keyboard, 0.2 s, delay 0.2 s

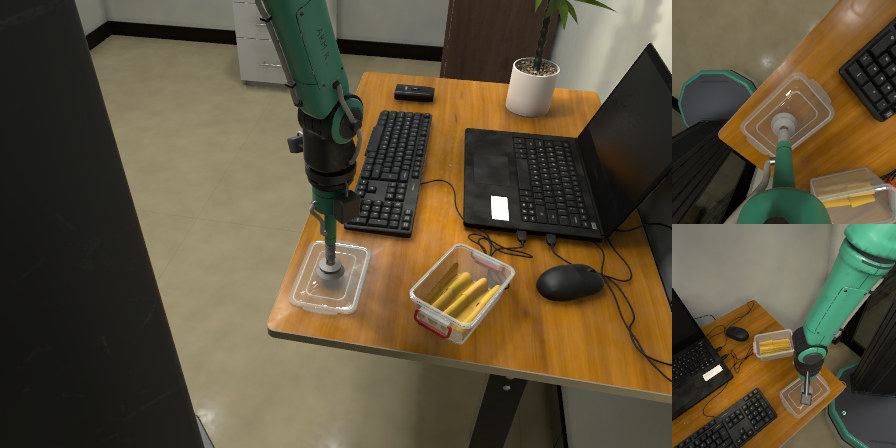R -9 617 629, -1 100 -1, 79 1 61, 40. Camera 636, 0 64 77, 100 0 0

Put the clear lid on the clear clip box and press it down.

> f3 s1
